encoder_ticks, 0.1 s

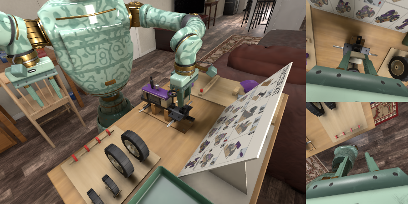R joints 117 60 -97 128 -114 111 22, 386 -241 232, 1 1 -100, 17 -99 0, 47. L joints 90 31 -81 82 119 -114 -72, 564 174 138, 1 0 -100, 34 -94 0, 37. Torso joints 295. Base. Camera 917 -126 498, -71 34 -61, 50 86 -9
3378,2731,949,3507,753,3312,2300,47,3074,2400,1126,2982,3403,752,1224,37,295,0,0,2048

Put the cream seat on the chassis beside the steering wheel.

3378,2731,949,3507,753,3312,2300,47,3064,2403,1131,2980,3399,760,1215,27,295,0,0,2048
